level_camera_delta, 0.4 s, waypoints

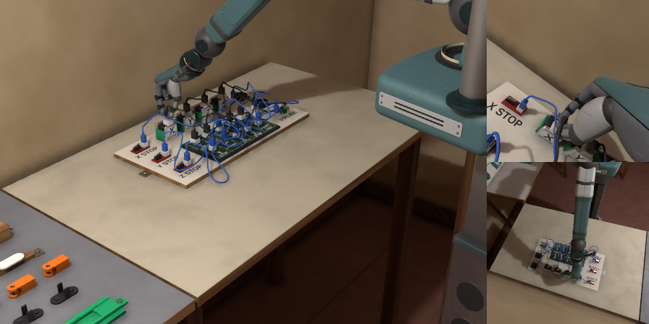R -198 776 1656, -10 99 -9, -76 -2 65, 4, tips 16 34 124, 17 60 126, 6 45 63. Base. Camera 867, 0 49 87, 100 1 0

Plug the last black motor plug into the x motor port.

R502506502500501500496t505541478i508461476m500500500 B500500500
